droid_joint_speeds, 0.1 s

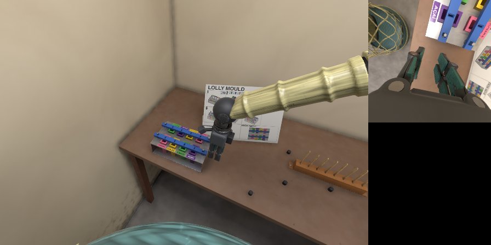R joints 115 16 54 116 102 54 3, 582 66 170, 0 2 -100, 100 -7 0, 35. Torso joints 729. Base. Camera 126 29 780, 66 26 -71, 37 -93 0

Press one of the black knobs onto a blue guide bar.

[0.02, 0.34, -0.28, 0.30, -0.31, -0.15, 0.00, 0.69, 0.000, 0.000, 0.000, 0.00]
